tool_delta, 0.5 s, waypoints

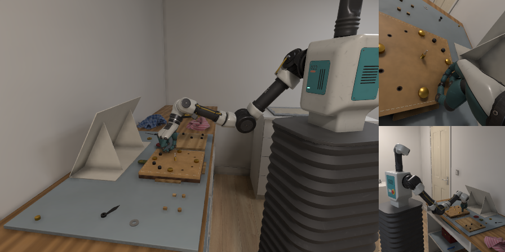R -97 390 902, 0 100 0, -64 0 -77, 4, tips 18 33 106, 18 58 108, 7 45 62, -10 43 56, -22 42 50. Base. Camera 434, 0 28 96, 100 0 0

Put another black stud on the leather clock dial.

R500500506500500500498t500500499i500500500m500500500r500499500l501500500 B500500500
